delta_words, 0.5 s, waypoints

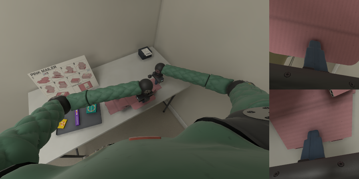R 208 866 612, 1 100 0, -49 0 87, 0. L 66 748 362, 0 100 1, 87 -1 49, 0. Base. Camera 881, 0 85 53, 100 0 0

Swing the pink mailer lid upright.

R down 8 tipaway 0 L left 10 up 40 away 20 tipaway 0 B500500500
